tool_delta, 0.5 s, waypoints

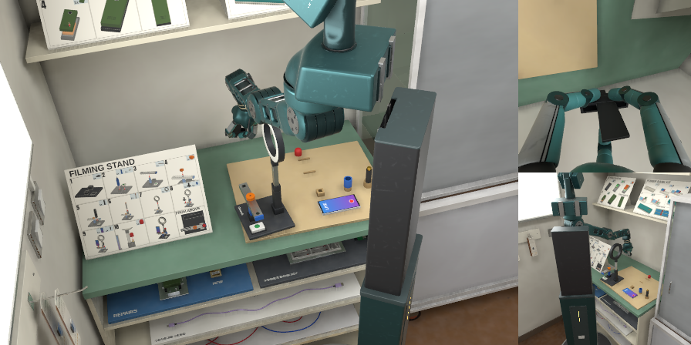R -160 1159 1628, -38 87 31, -85 -46 25, 19, tips 0 -17 150, 13 8 149, -19 11 152. Base. Camera 1375, -4 64 77, 100 7 0

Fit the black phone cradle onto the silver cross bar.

R545508514503522435485t500505498i491494495m515491492 B500500500
